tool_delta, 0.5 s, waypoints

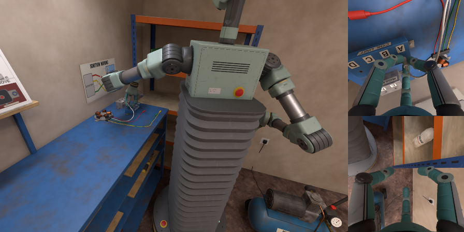R 518 589 906, -30 80 52, 68 -21 71, 59, tips 0 -38 146, 32 19 147, -32 19 147. L -293 517 1047, -25 95 -16, 3 -16 -99, 9, tips 0 10 147, 13 -7 148, -11 -6 149. Base. Camera 1427, 4 48 87, 100 -9 0

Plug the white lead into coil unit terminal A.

R500500500500500500501t500499501i500501500m499500500 L500500499500500500512t500509499i504498498m494497498 B500500500
